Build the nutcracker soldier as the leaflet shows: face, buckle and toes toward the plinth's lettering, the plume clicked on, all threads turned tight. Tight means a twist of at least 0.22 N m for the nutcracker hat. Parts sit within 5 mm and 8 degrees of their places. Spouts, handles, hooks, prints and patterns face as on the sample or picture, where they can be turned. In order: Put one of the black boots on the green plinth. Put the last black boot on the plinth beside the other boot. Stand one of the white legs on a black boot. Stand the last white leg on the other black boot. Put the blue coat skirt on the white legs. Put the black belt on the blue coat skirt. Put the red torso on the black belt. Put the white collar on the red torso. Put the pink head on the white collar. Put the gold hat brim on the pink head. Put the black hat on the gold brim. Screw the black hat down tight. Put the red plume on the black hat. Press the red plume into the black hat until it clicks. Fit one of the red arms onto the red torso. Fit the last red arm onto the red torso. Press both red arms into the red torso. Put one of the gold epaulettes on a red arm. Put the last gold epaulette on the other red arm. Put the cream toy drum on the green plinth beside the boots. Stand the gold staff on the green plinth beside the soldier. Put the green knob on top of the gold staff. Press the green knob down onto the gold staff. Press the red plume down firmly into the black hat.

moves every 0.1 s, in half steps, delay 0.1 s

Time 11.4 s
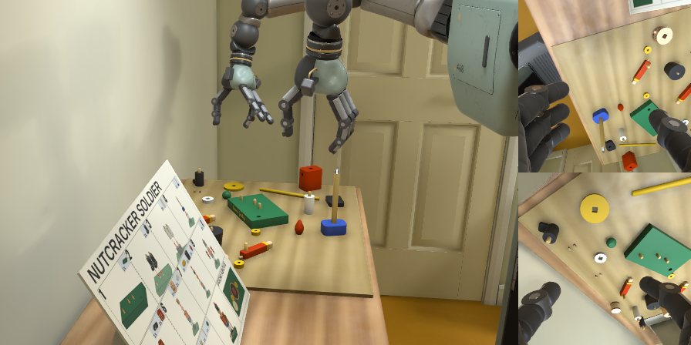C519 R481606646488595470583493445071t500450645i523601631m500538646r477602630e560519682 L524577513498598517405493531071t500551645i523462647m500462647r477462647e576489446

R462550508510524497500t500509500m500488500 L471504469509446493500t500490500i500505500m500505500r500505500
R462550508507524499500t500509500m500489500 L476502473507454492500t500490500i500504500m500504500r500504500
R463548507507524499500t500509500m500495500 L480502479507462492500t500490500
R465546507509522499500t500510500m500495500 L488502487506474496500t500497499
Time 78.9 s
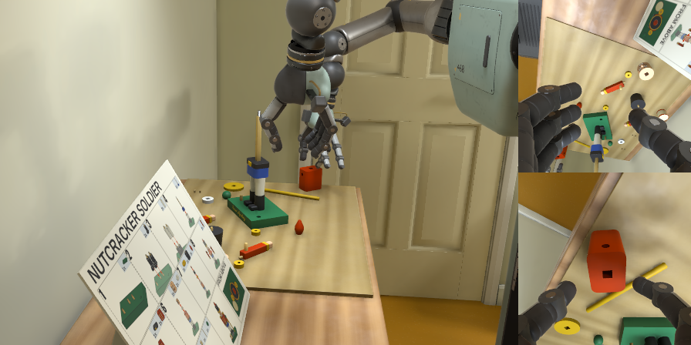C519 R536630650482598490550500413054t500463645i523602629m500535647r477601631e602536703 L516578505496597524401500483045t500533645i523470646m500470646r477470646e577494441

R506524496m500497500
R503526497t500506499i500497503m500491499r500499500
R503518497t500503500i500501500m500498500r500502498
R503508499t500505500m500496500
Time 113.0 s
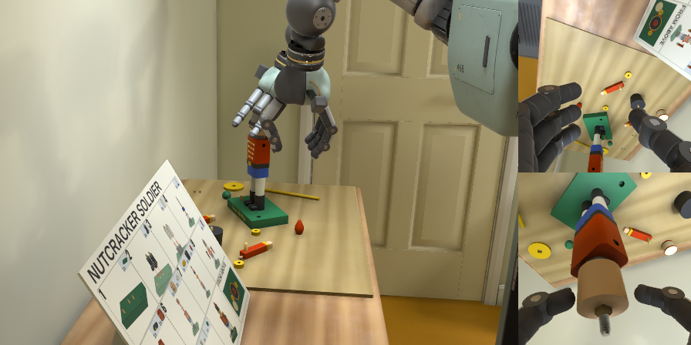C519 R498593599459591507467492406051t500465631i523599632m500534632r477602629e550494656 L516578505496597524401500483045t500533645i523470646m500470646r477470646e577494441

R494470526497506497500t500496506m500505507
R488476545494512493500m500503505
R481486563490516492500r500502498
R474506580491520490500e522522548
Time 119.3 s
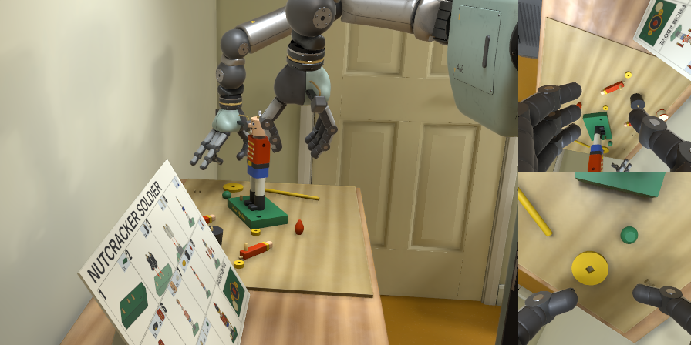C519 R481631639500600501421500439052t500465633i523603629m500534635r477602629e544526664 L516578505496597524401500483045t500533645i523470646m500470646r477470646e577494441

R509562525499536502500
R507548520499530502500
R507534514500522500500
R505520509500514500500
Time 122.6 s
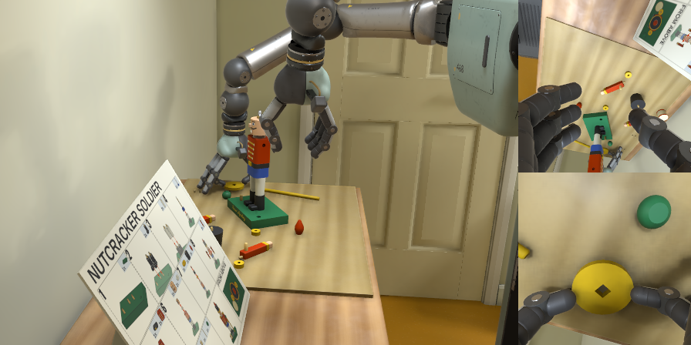C519 R483648645499600500407499464047t500466631i523587641m500530632r477587641e545538666 L516578505496597524401500483045t500533645i523470646m500470646r477470646e577494441

R503488499i500498501r500496502
R503494499i500497501
R503496499i500500499r500498501
Ri500499500r500498501
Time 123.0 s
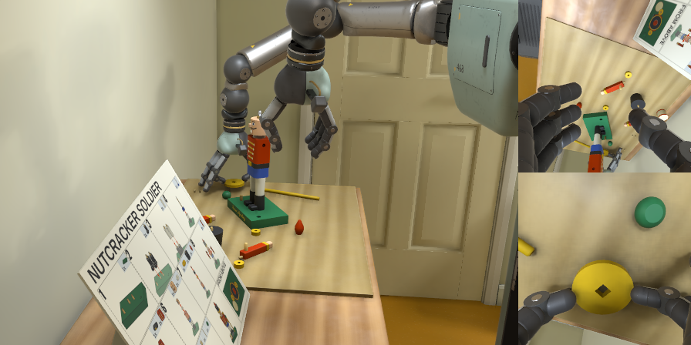C519 R483646645499600500407499464047t500466631i523583643m500530632r477583643e545537666 L516578505496597524401500483045t500533645i523470646m500470646r477470646e577494441

Ri500496502r500497501
hold
R503490499
R503480499i500497501r500497501
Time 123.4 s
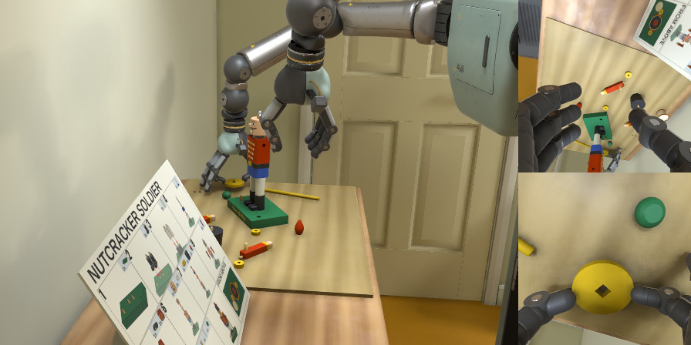C519 R483646645499600500407500464047t500466631i523580644m500530632r477580644e545537666 L516578505496597524401500483045t500533645i523470646m500470646r477470646e577494441

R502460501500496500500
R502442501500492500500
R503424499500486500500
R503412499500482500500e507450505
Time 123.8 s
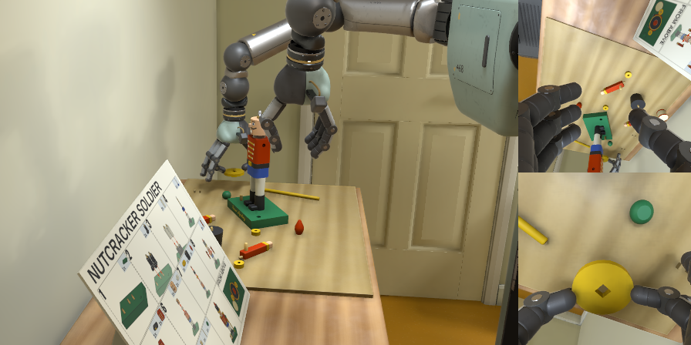C519 R483634645499600500409499458047t500466631i523578645m500530632r477578645e547531669 L516578505496597524401500483045t500533645i523470646m500470646r477470646e577494441

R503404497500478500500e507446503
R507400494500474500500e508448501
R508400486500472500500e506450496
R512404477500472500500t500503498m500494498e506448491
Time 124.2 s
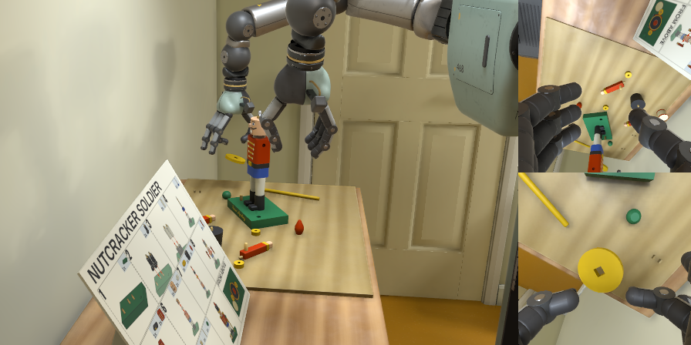C519 R484616644499600500417499444037t500469630i523578645m500524629r477578645e550522671 L516578505496597524401500483045t500533645i523470646m500470646r477470646e577494441

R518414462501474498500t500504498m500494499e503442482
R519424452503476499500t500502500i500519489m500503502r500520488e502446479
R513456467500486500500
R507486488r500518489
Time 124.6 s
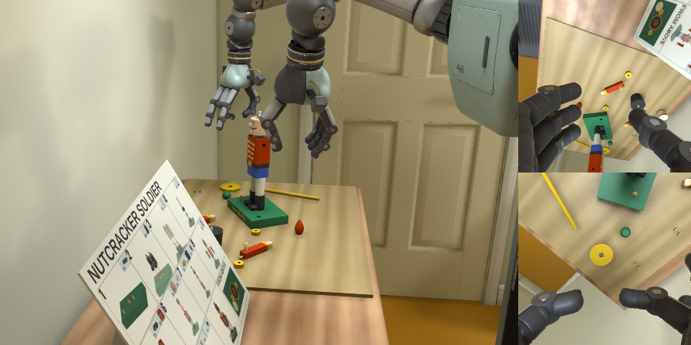C519 R486598636498600500429499430031t500473629i523586641m500521629r477586641e552510669 L516578505496597524401500483045t500533645i523470646m500470646r477470646e577494441

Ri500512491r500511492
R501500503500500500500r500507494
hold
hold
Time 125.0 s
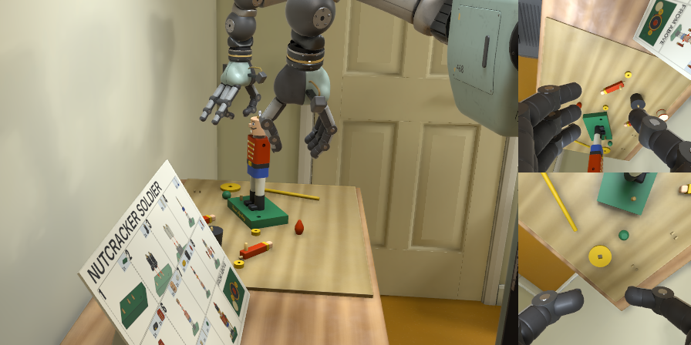C519 R486598636499600499429499429035t500473629i523601630m500525631r477601631e552509669 L516578505496597524401500483045t500533645i523470646m500470646r477470646e577494441

R503504499500502500500
R501514503500504500500t500499500m500502500
R499534508500506500500t500495500m500505500
R496550511500510500500t500492503m500508503
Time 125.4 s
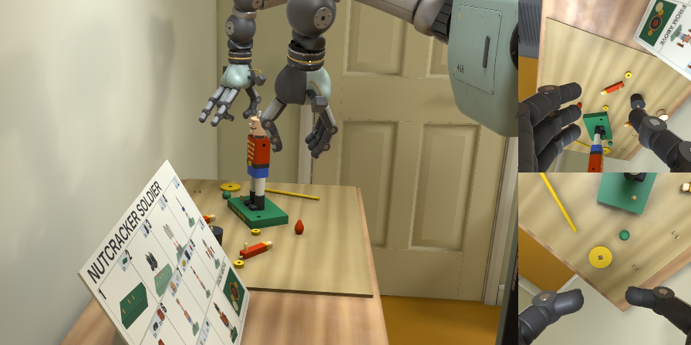C519 R486601636499600500428499431036t500473629i523602629m500526631r477602629e552510669 L516578505496597524401500483045t500533645i523470646m500470646r477470646e577494441

R495562513500514500500t500491505m500510506
R495572513500516500500
R494578515500518500500
R492580514500518500500e483542489
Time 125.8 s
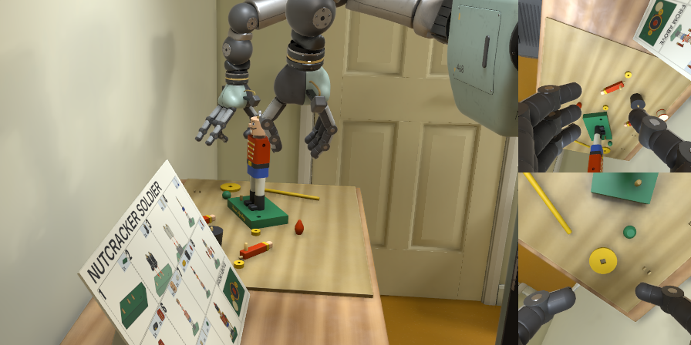C519 R485615639500600500421499439054t500464633i523602629m500536636r477602629e549517669 L516578505496597524401500483045t500533645i523470646m500470646r477470646e577494441

R491582516500518500500e481544484
R493580517500516500500e481544482
R494574515499516502500
R496564511499514502500t500499500
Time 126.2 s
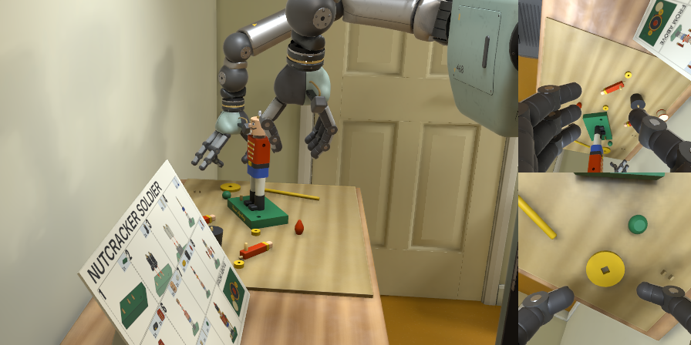C519 R482635643500600500413500451056t500463634i523602629m500537636r477602629e545528666 L516578505496597524401500483045t500533645i523470646m500470646r477470646e577494441

R497554512500512500500t500499501
R497540507500510500500
R499526504
R499512502501502503500
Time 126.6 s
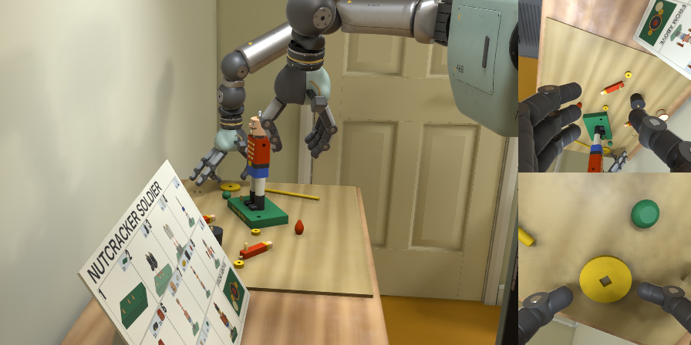C519 R481645645500600500410500457057t500462635i523602629m500537637r477602629e544534664 L516578505496597524401500483045t500533645i523470646m500470646r477470646e577494441

R502502501
hold
R503498499
hold
R503498499500502500500t500500499m500499499
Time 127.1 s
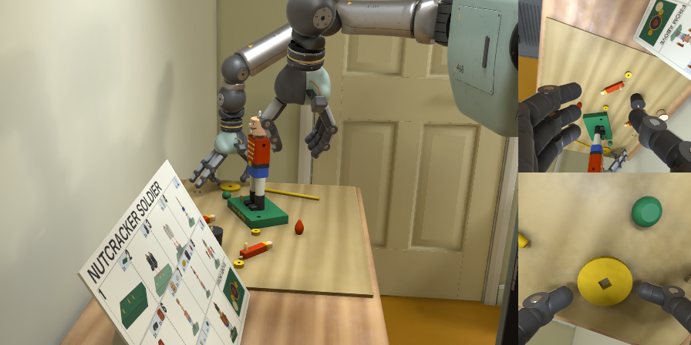C519 R481646645499600500409500458057t500462635i523602629m500537637r477602629e544535664 L516578505496597524401500483045t500533645i523470646m500470646r477470646e577494441

R503502499500506500500
R503504499499512497500
R503506499499512497500
R502508501500508500500
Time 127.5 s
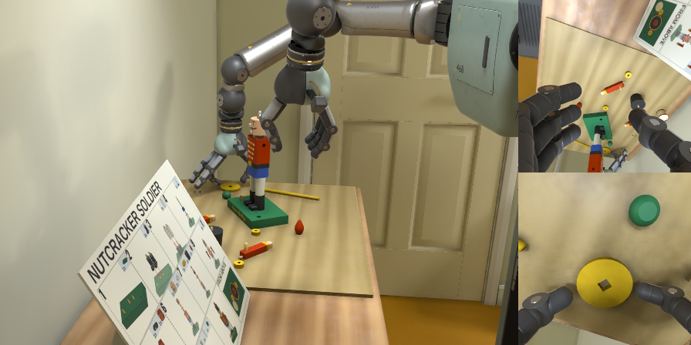C519 R481646645500600500407500462056t500462635i523602629m500536636r477602629e543536664 L516578505496597524401500483045t500533645i523470646m500470646r477470646e577494441

R502508501
R502506501
R503506499
R503504499
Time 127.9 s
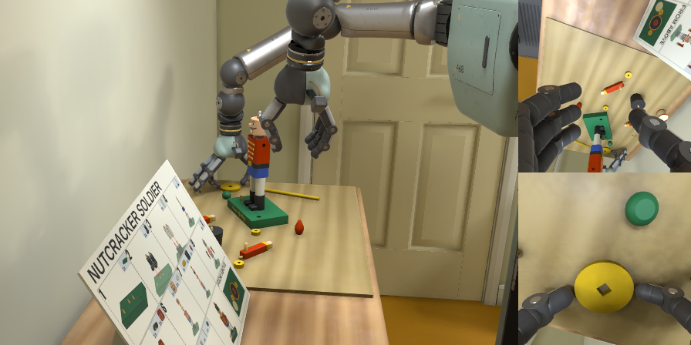C519 R481649645500600500406500465056t500462634i523602629m500536636r477602629e543538663 L516578505496597524401500483045t500533645i523470646m500470646r477470646e577494441

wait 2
R502500501
R502502501
R502504501
hold
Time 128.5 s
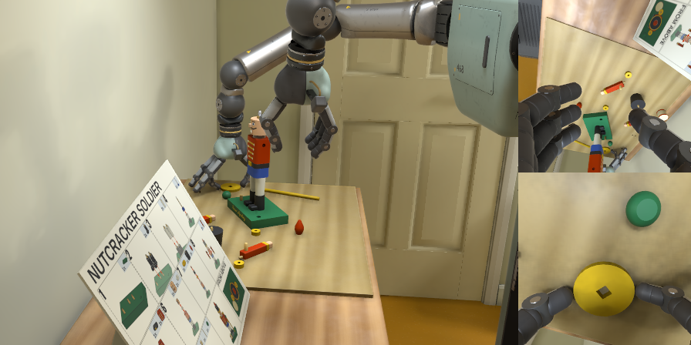C519 R481649645500600500406500465056t500462634i523602629m500536636r477602629e543538663 L516578505496597524401500483045t500533645i523470646m500470646r477470646e577494441

R502504501
hold
hold
Rt500504496m500497495
Rt500504499m500497500r500499501
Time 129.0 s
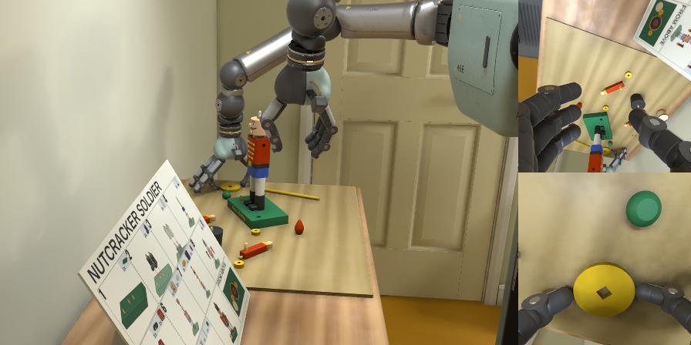C519 R481650645501600500406501466056t500462634i523602629m500535635r477602629e543539662 L516578505496597524401500483045t500533645i523470646m500470646r477470646e577494441

Rt500503500i500497502m500496499r500498502
R503500499t500502501i500496503m500497500r500496503
Ri500496504r500495504
Ri500494505r500495504
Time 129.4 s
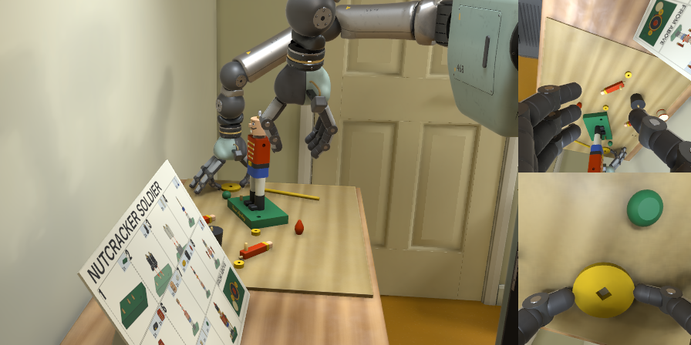C519 R481650645501600500406501466051t500464632i523599632m500533634r477600631e543539662 L516578505496597524401500483045t500533645i523470646m500470646r477470646e577494441

Rt500502500i500494505m500497499
Ri500495503r500497503
Rr500496503
Ri500498501r500495503
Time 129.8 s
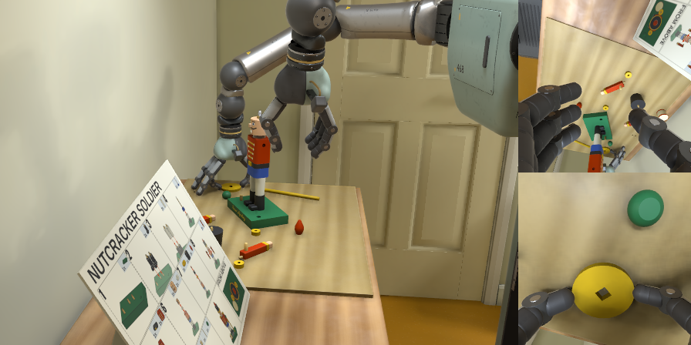C519 R481650645501600500406500465051t500464632i523594636m500532633r477596634e543539662 L516578505496597524401500483045t500533645i523470646m500470646r477470646e577494441

Ri500497502m500498499r500495503
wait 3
R503498499
R503494499
R502490501
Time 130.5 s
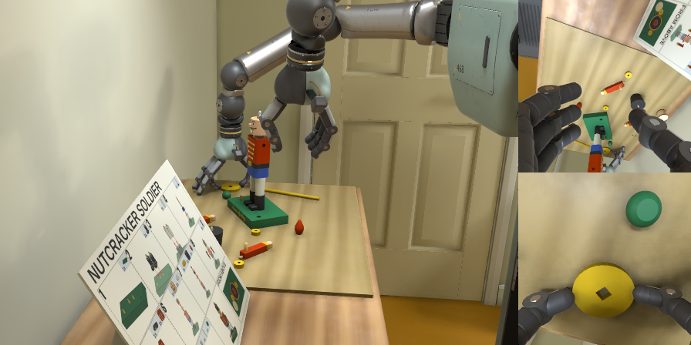C519 R481650645500600500406500465050t500464632i523592637m500532633r477592637e543539663 L516578505496597524401500483045t500533645i523470646m500470646r477470646e577494441

R502488501t500502499m500498499
R504490500m500498499
R504494500
R503496499t500500498i500511491m500501499r500512491
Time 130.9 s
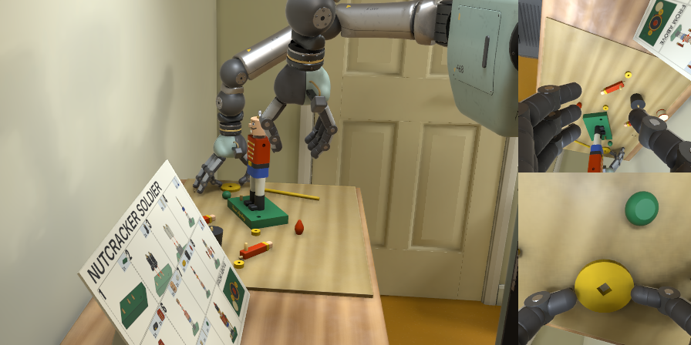C519 R481648645500600500406500465047t500466631i523591638m500530632r477591638e543538663 L516578505496597524401500483045t500533645i523470646m500470646r477470646e577494441

Rt500501499i500510492m500500499r500511492
Rt500500498m500502499r500508494
Rt500500499r500504497
Ri500502499r500502498
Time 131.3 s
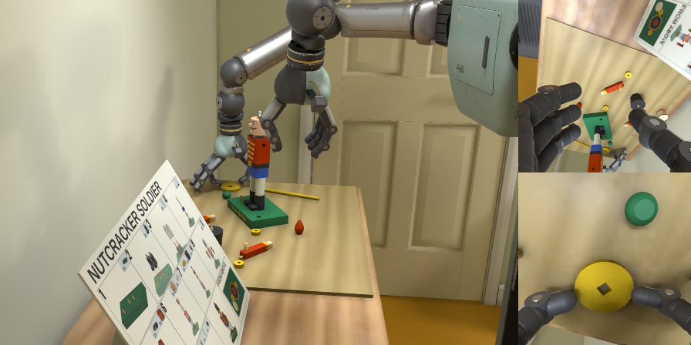C519 R481648645500600500406500465047t500467629i523601630m500531631r477601630e543538663 L516578505496597524401500483045t500533645i523470646m500470646r477470646e577494441

hold
Ri500501499
R503490499
R504480500
R504468501
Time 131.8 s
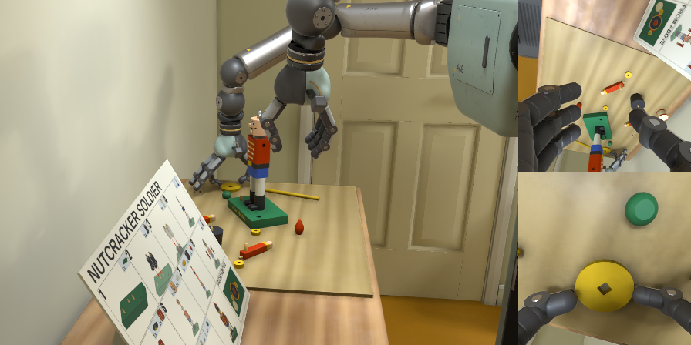C519 R481647645500600500406500465048t500467629i523602630m500532631r477602629e543537663 L516578505496597524401500483045t500533645i523470646m500470646r477470646e577494441

R502456501
R503458499
R503470499
R502484501
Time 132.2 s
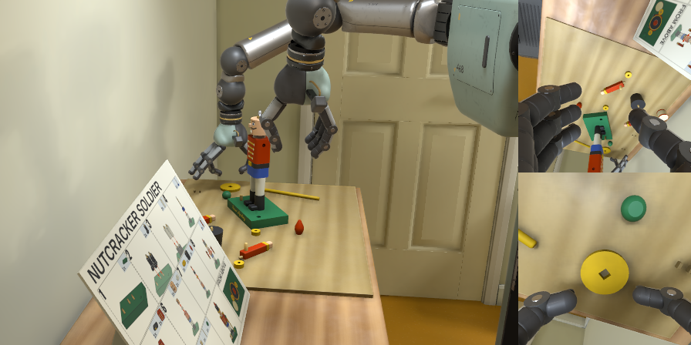C519 R481640645500600500406500465048t500467629i523602629m500532631r477602629e545533666 L516578505496597524401500483045t500533645i523470646m500470646r477470646e577494441

hold
R503498499
hold
hold
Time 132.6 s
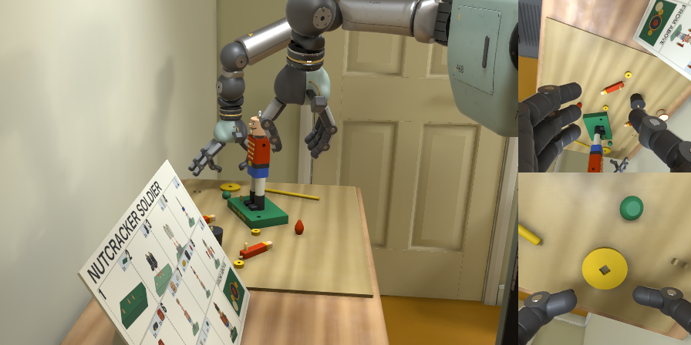C519 R481638645500600500406500465048t500467629i523602629m500532631r477602629e545532666 L516578505496597524401500483045t500533645i523470646m500470646r477470646e577494441

Rt500497504m500504504
Rt500486512m500515512
Rt500473517m500530516
Rt500466513m500532512
Rt500470506m500527505
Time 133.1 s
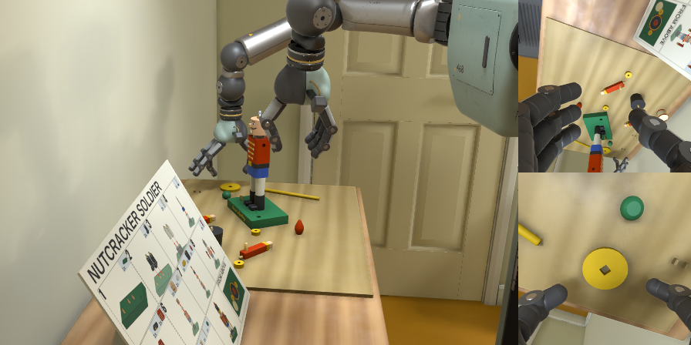C519 R481638645500600500406500465085t500450643i523602629m500553645r477602629e545532666 L516578505496597524401500483045t500533645i523470646m500470646r477470646e577494441

Rt500481500
Rm500507500
Rt500496499m500502500
hold
R503498499499506504500
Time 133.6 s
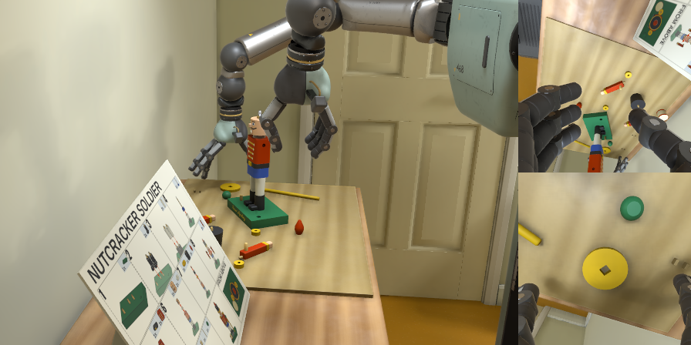C519 R481638645500600500406500465126t500425645i523602629m500574647r477602629e545532666 L516578505496597524401500483045t500533645i523470646m500470646r477470646e577494441

R503498499494512509500t500501500m500499500
R506500502488524514500t500505500m500495500
R507502505481538520500t500508500m500492500
R507504505473548524500t500510500m500490500
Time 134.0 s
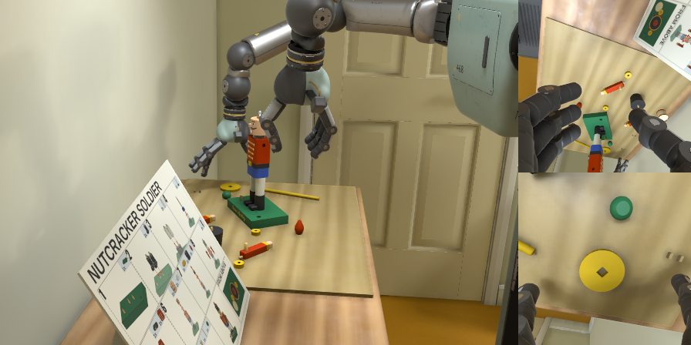C519 R481638645492599494403491479126t500427645i523602629m500571647r477602629e549533671 L516578505496597524401500483045t500533645i523470646m500470646r477470646e577494441

R506504502466552525500t500510499m500490499e569526569
R507504503460556525500t500509499m500490499
R506504500458554524500t500508499m500490499
R506504502455550521500t500506500m500489500
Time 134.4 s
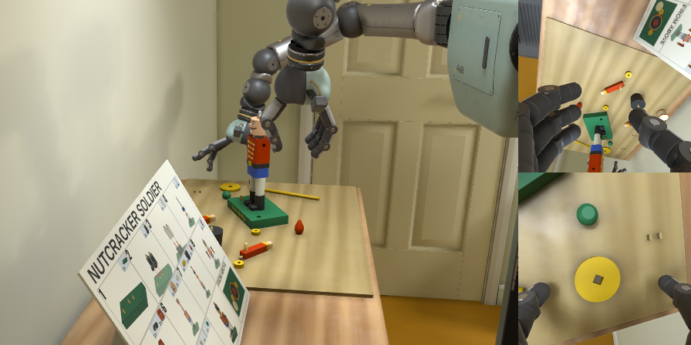C519 R482640646469592477406474523102t500438645i523602629m500558647r477602629e565539687 L516578505496597524401500483045t500533645i523470646m500470646r477470646e577495441

R506504502452548517500t500506500m500489500
R506506502448548516500t500507500m500488500
R506506500444544516500t500508500m500495500e544520520
R506506500447538513500t500509500m500495500
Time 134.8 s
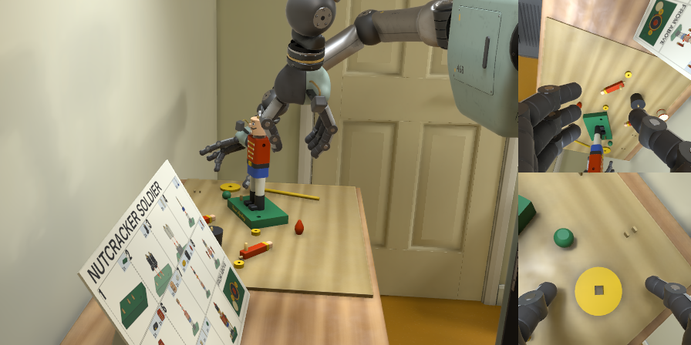C519 R482641646444573460428482567081t500446645i523602629m500545646r477602629e582545697 L516578505496597524401500483045t500533645i523470646m500470646r477470646e577495441

R506504502452532511500t500509500m500496500
R504504501463522507500t500509500
R503502499474514505500t500499500i500500501m500495500r500499501
R503500497488506504500m500499500r500501500
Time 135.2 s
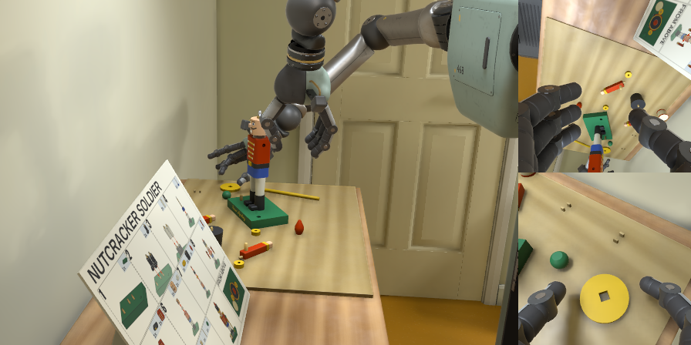C519 R482642646433558453442499582069t500454645i523603629m500541646r477602629e586549698 L516578505496597524401500483045t500533645i523470646m500470646r477470646e577495441

Rt500499500
Rt500504499
hold
Rt500505500r500499501
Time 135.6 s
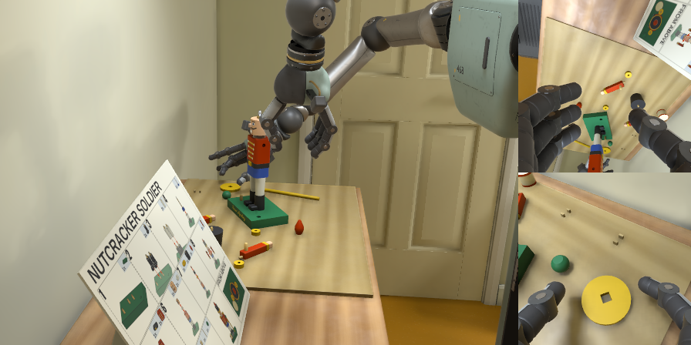C519 R482642646432556453443500582070t500453645i523602629m500540646r477603628e586549698 L516578505496597524401500483045t500533645i523470646m500470646r477470646e577495441

R501498498t500502500m500496500r500498501
R501500498t500502500m500498500r500499500
R503504499m500499500
R504510500t500505500m500495500r500500501
R504516501t500501500m500499500r500501500
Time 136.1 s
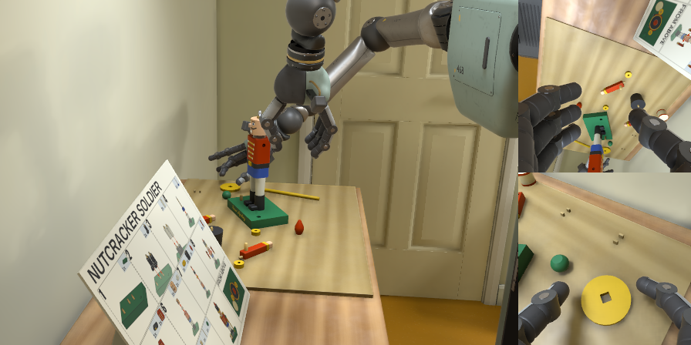C519 R482642646432556453443500582064t500456645i523602629m500538646r477601629e586549697 L516578505496597524401500483045t500533645i523470646m500470646r477470646e577495441

R502516501t500503500
R503514499499502502500m500502500
R503512499
R503510499
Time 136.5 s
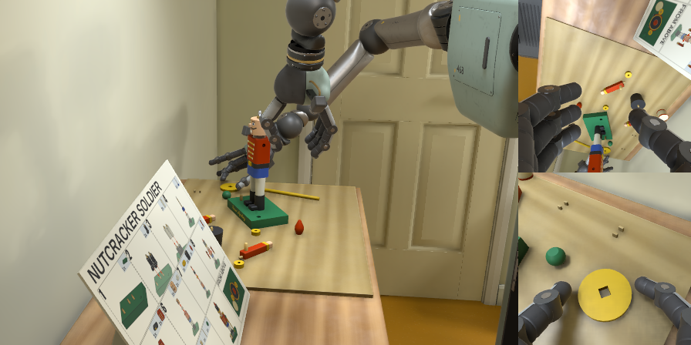C519 R483646646432556453443500582061t500459645i523602629m500537646r477603629e584551697 L516578505496597524401500483045t500533645i523470646m500470646r477470646e577495441

R501506498
R503506499
hold
R503502499
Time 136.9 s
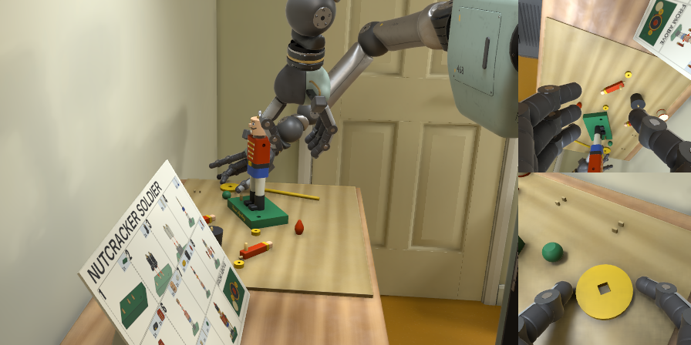C519 R482648646432556453443500582061t500460645i523602629m500538646r477602629e584553696 L516578505496597524401500483045t500533645i523470646m500470646r477470646e577495441

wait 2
Rt500503500m500497500
Rt500506500m500494500
R502500501t500510500m500490500
Rt500512500m500489500
Rt500503500m500496500
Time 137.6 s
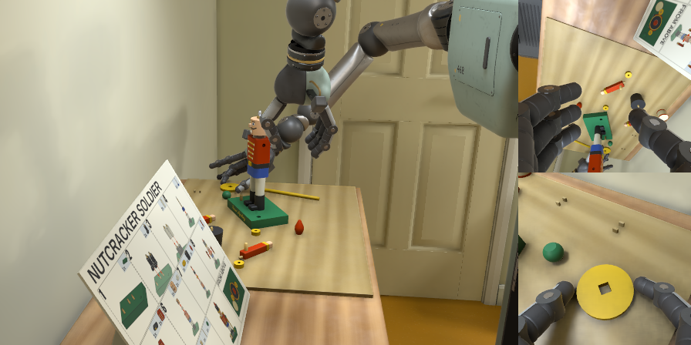C519 R483648646432556453443501582055t500462645i523602629m500534647r477602629e583553696 L516578505496597524401500483045t500533645i523470646m500470646r477470646e577495441

Rt500505499i500497502m500492498r500497502
Rt500507498i500494505m500489497r500493506
Ri500494505
Rt500509499i500494505m500489498r500494505
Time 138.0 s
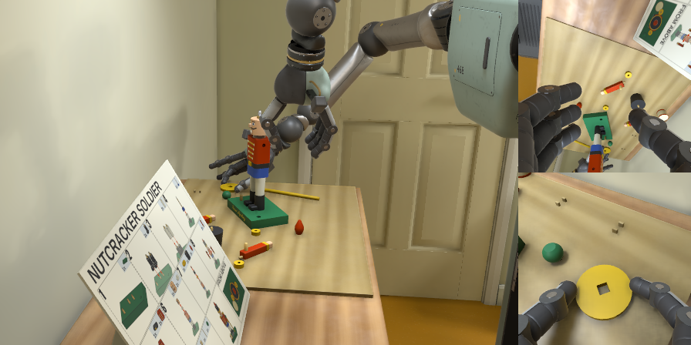C519 R482648646432556453443501582050t500464645i523600632m500531646r477600632e583553696 L516578505496597524401500483045t500533645i523470646m500470646r477470646e577495441

Rt500509499i500494505r500494505
Ri500493505r500493505
Ri500493505r500493505
hold
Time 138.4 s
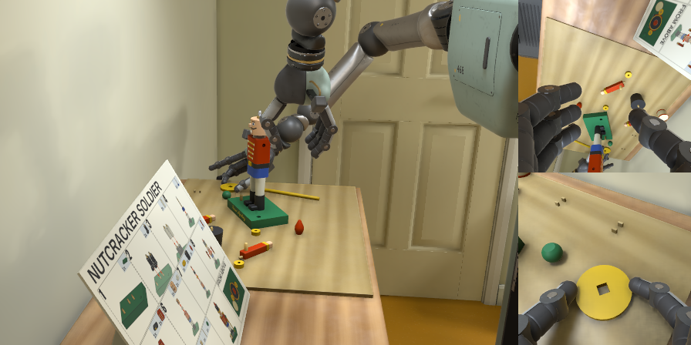C519 R482648647431556453444500583049t500465645i523592638m500531646r477595636e584553696 L516578505496597524401500483045t500533645i523470646m500470646r477470646e577495441

Ri500496503r500495504
hold
hold
R504504495i500501499m500491498
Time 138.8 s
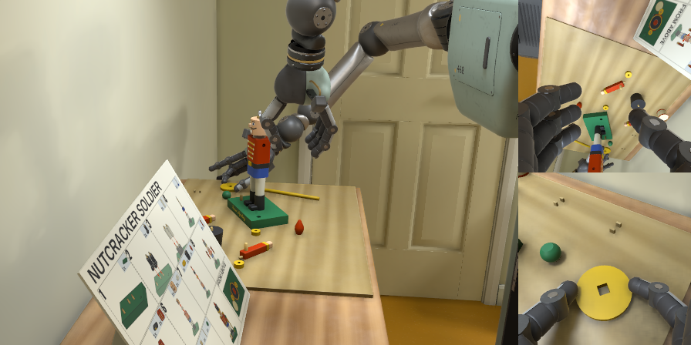C519 R482648647431556454444499583048t500465645i523588641m500530646r477593637e584553696 L516578505496597524401500483045t500533645i523470646m500470646r477470646e577495441

Rt500506499m500492499
R504506495i500503498m500493499r500496503
R504508495t500505499r500497502
Ri500506496m500494499r500498502
